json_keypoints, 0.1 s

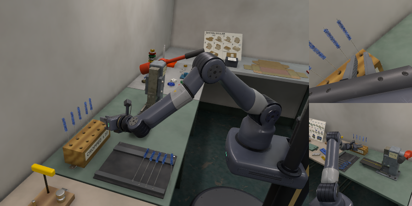R 733 180 122, 86 -44 -28, -49 -86 -15, 18. Base. Camera 330 963 660, 20 -87 -46, -96 -26 6
{"arm": {"points": [630.1, 232.6, 155.7, 742.0, 196.6, 125.0, 723.7, 164.1, 119.5]}, "base": [0.0, 0.0, 0.000]}

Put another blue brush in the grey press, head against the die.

{"arm": {"points": [615.8, 242.9, 163.1, 721.8, 202.4, 119.9, 700.6, 172.2, 112.4]}, "base": [0.0, 0.1, 0.000]}
